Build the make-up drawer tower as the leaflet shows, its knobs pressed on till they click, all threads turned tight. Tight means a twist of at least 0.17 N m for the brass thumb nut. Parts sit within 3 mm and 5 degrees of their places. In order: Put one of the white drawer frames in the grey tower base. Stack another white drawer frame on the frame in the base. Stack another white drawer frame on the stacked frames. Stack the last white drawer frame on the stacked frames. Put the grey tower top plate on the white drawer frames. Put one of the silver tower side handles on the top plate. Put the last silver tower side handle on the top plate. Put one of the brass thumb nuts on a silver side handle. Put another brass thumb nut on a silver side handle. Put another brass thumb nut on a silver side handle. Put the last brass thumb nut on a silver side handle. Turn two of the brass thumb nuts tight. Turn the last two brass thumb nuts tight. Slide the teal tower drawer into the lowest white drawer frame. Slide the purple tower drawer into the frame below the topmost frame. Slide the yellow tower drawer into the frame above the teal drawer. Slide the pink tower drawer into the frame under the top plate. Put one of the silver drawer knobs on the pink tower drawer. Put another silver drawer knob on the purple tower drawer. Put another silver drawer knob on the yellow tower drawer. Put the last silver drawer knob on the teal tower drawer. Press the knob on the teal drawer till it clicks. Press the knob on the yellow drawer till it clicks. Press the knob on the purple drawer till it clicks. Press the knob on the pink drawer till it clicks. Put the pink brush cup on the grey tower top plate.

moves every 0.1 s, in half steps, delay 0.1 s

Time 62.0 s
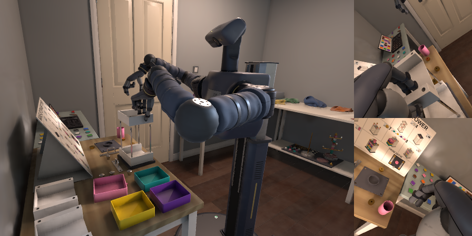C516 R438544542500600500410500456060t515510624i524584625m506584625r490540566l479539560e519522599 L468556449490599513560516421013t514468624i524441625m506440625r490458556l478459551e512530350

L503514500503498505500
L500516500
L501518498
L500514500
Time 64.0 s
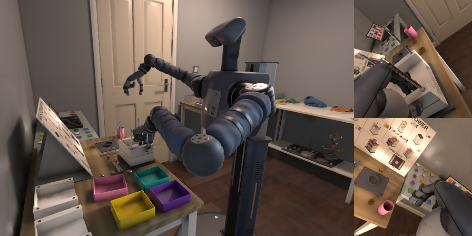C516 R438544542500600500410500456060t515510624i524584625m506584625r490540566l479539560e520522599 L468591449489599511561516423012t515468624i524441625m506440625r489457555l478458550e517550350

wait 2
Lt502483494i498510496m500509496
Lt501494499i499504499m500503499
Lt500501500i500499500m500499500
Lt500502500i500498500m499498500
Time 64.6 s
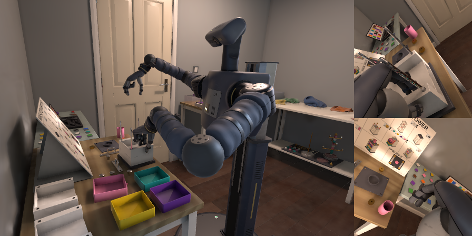C516 R438544542500600500410500456060t515510624i524584625m506584625r490540566l479539560e520522599 L468591449489599511561515423014t515469624i524440626m507440626r489457555l478458550e517550350

Lt500503500i500497500m500497500
Lt500504500i500496500m500496500
Lt500504500i500494500m500495500r500502504l501502503
Lt500502500r500501503l501503504
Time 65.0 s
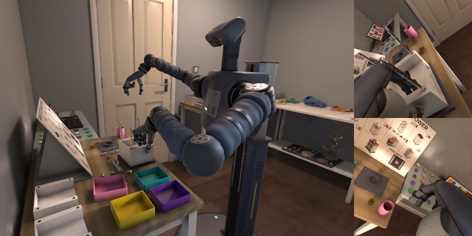C516 R438544542500600500410500456060t515510624i524584625m506584625r490540566l479539560e520522599 L468591449489599511561516423022t515473625i524436626m506436626r489457555l478458551e517550350

Lr500502507l500502504
Lr500501504l500501502
Ll501502503
L500490500r500500502l501501503
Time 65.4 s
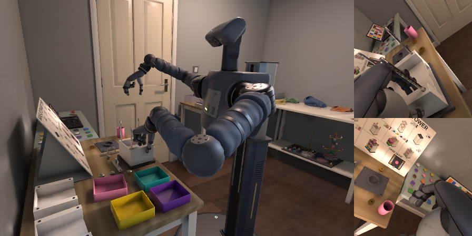C516 R438544542500600500410500456060t515510624i524584625m506584625r490540566l479539560e520522599 L468591449489599511561516423026t515474625i524432626m506433626r490460562l478461555e517550350

L500474500
L500450500r500500502l501500502
L500428500r500500502
L500408500r500500502l501500501
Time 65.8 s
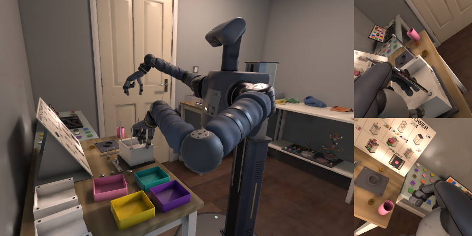C516 R438544542500600500410500456060t515510624i524584625m506584625r490540566l479539560e520522599 L468583449489599511561516423026t515474625i524432626m506433626r490460564l479462558e516547349

L500400497l500499501
L497408488
L494428472t500502500i500498500m500498500e510452488
Re500500500 L491460447
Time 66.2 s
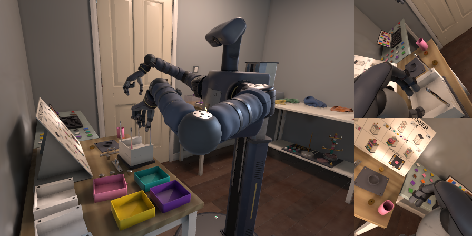C516 R438544542500600500410500456060t515510624i524584625m506584625r490540566l479539560e520522599 L468564448489599511561516423026t515474625i524432626m506433626r490460566l479461559e514537349

L489490424
L484514408
L480526400498502499500
L481534395
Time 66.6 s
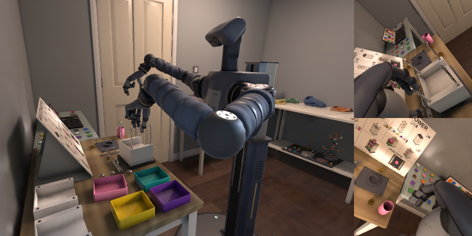C516 R438544542500600500410500456060t515510624i524584625m506584625r490540566l479539560e520522599 L465563431489599511561516422030t514476625i524431626m506431626r490460566l479461559e523535341

L481532395
L480532397e558510475
L482532398501502498500e552508480
L483532397e547506483
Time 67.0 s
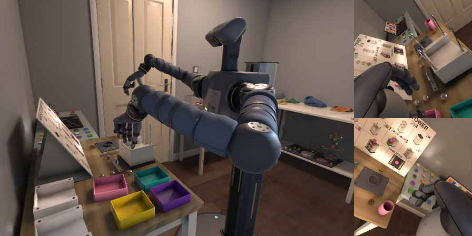C516 R438544542500600500410500456060t515510624i524584625m506584625r490540566l479539560e520522599 L460570409490599511561515422030t514476625i524431626m506431626r490460566l479461559e537538334

L481532395
L481532395
L480532397498502499500
L480532397
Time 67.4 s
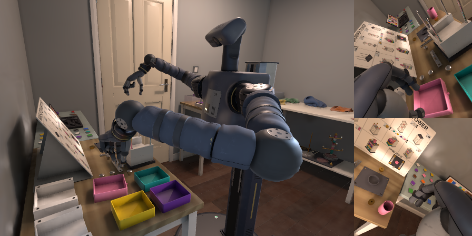C516 R438544542500600500410500456060t515510624i524584625m506584625r490540566l479539560e520522599 L457576387491599512560515422030t514476625i524431626m506431626r490460566l479461559e546540332

L482532398
L483530397
L483530397
L480530397498502499500e481506508
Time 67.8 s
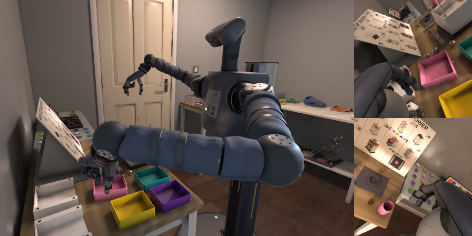C516 R438544542500600500410500456060t515510624i524584625m506584625r490540566l479539560e520522599 L453583365491599512560515421030t514476625i524431626m506431626r490460566l479461559e547543332

L480532400e471502510
L481528408
L486524422
L490516446
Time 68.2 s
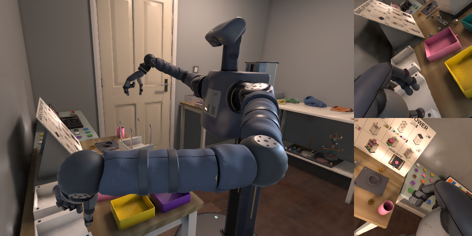C516 R438544542500600500410500456060t515510624i524584625m506584625r490540566l479539560e520522599 L448589345492599512559514420030t514476625i524431626m506431626r490460566l479461559e541544334

L493510467
L497504485
L499500494
hold
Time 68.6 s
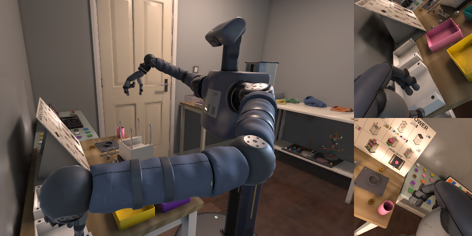C516 R438544542500600500410500456060t515510624i524584625m506584625r490540566l479539560e520522599 L447591338492599511559514420030t514476625i524431626m506431626r490460566l479461559e537545336

hold
L499514502
L496528502
L492542501
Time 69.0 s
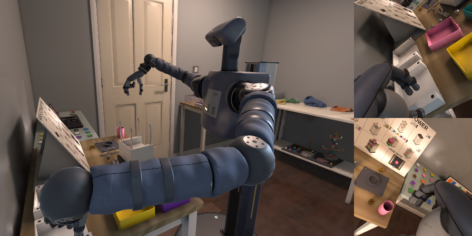C516 R438544542500600500410500456060t515510624i524584625m506584625r490540566l479539560e520522599 L447593338492599511559514420030t514476625i524431626m506431626r490460566l479461559e537545336

L490546503
L492542504
L494530501
L497520500
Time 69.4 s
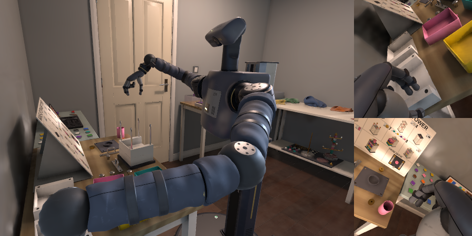C516 R438544542500600500410500456060t515510624i524584625m506584625r490540566l479539560e520522599 L445602339492599511559514420030t514476625i524431626m506431626r490460566l479461559e534549338

L497512500
L498506499
L500502500
hold
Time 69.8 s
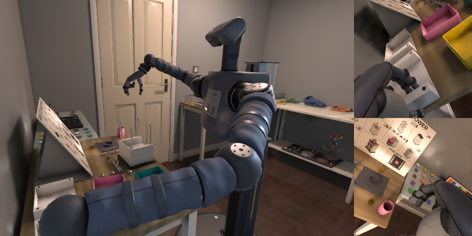C516 R438544542500600500410500456060t515510624i524584625m506584625r490540566l479539560e520522599 L445604339492599511559514420030t514476625i524431626m506431626r490460566l479461559e533551339

Lt501495500i500505500m500505500
Lt501494500i500506500m500506500
Lt500494500i500506500m500506500
Lt500495500i500506500m500506500
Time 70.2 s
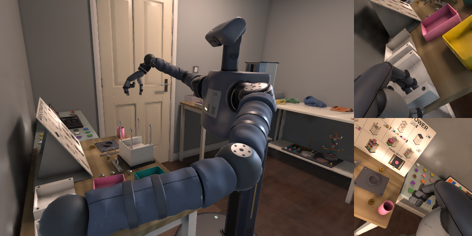C516 R438544542500600500410500456060t515510624i524584625m506584625r490540566l479539560e520522599 L445604339492599511559514420021t515472625i524435626m506436626r490460566l479461559e533551339

Lt500496500i500506500m500506500
Lt500495500i500506500m500506500
Lt500495498i499503499m500503498
Lt501486495i498506497m500506496r500500498l500500498
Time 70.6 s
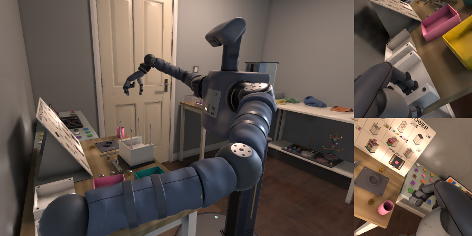C516 R438544542500600500410500456060t515510624i524584625m506584625r490540566l479539560e520522599 L445604339492599511559514420015t515470625i525440626m506440627r490460566l479461559e533551339

Lt502477492i498509496m500509495r500500497l501500497
Lt503476491i498510496m499510495
Li498511496m499511495r500500497l501499497
Lr500500497
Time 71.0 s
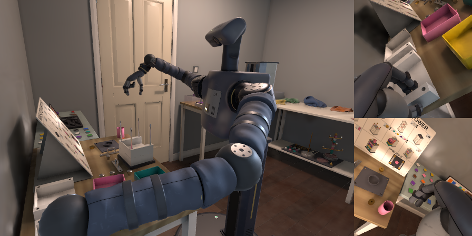C516 R438544542500600500410500456060t515510624i524584625m506584625r490540566l479539560e520522599 L445604339492599511559514420013t515468624i524440625m506440625r490460563l479461557e533551339

Ll500499498
Lr500499497l500500498
hold
L500496500r500499497l500499498
L500488500
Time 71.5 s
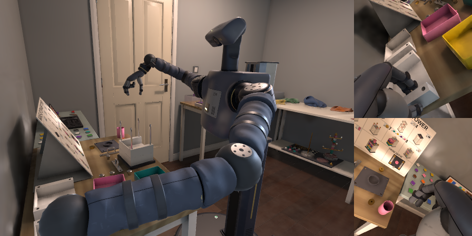C516 R438544542500600500410500456060t515510624i524584625m506584625r490540566l479539560e520522599 L445604339492599511559514420012t515467624i524440625m506440625r490459559l479460553e533551339

L500474500
L502454504t502478492r500499498l500499499e512476489
L504438514
L508434537
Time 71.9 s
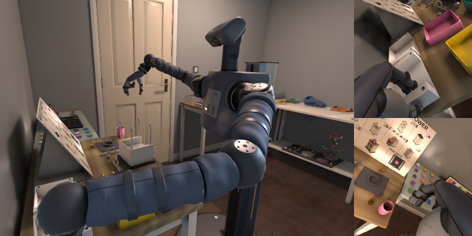C516 R438544542500600500410500456060t515510624i524584625m506584625r490540566l479539560e520522599 L445597339492599511559513420013t515467624i524440625m506440625r490458557l478458552e534548338

L513438561
L516444579
L517446588
L519446592e523476488
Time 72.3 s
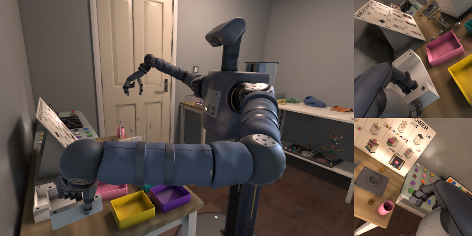C516 R438544542500600500410500456060t515510624i524584625m506584625r490540566l479539560e520522599 L448585353492599511559513420013t515467624i524440625m506440625r490458556l478458551e540544334

L520446593
L520446593
L519448592
L517446591
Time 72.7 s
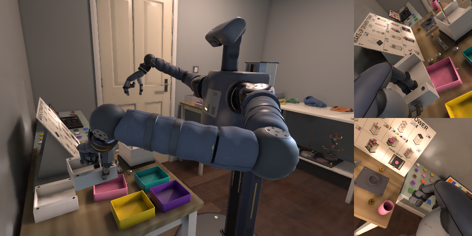C516 R438544542500600500410500456060t515510624i524584625m506584625r490540566l479539560e520522599 L452573373492599511559513420013t515467624i524440625m506440625r490458556l478458551e544539332

L519446592
L519446592
L519448592e478476505
L519448592
